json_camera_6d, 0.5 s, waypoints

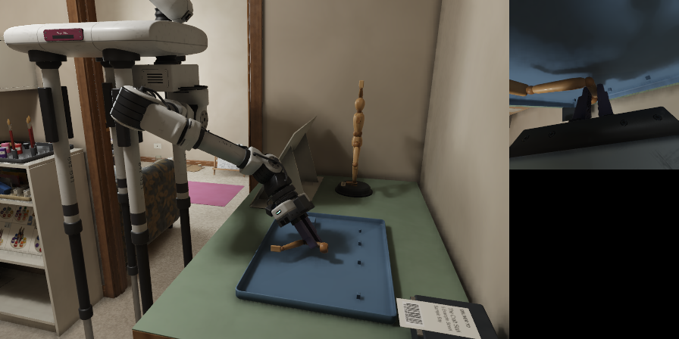R 150 182 932, 53 82 -22, 62 -20 76, 13. Base. Camera 477, -1 -96 -28
{"arm": {"position": [0.150, 0.182, 0.932], "rotation": [-0.577, 0.535, 0.616, 0.624, -0.198, 0.756], "gripper": 0.013}, "base": [0.000, 0.000, 0.000]}

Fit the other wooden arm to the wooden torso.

{"arm": {"position": [0.193, 0.095, 0.963], "rotation": [-0.748, 0.659, 0.072, 0.224, 0.149, 0.963], "gripper": 0.000}, "base": [0.000, 0.000, 0.000]}
